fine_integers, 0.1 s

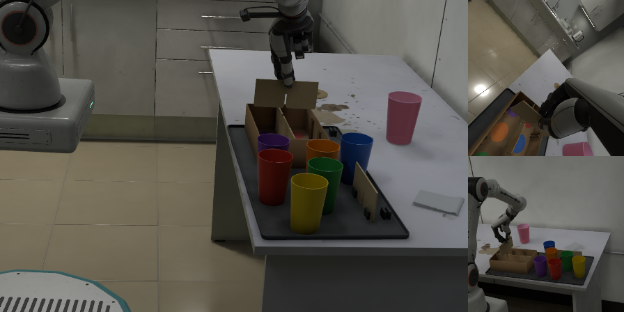R 653 195 173, 20 2 -98, -8 100 0, 0, tips 21 56 176, 33 76 178, 9 77 178, -14 61 79, -31 60 72. Camera 452 -1637 739, 4 92 -39, 100 -2 6
65261,19521,17300,-1123,29392,137,0,2075,5628,17637,3323,7613,17771,925,7703,17762,-1413,6138,7936,-3119,5991,7223

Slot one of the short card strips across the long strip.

64991,19958,16789,-1451,29421,151,0,2222,6379,17386,3284,7320,17698,890,7328,17584,-1433,6178,7901,-3065,5986,7226
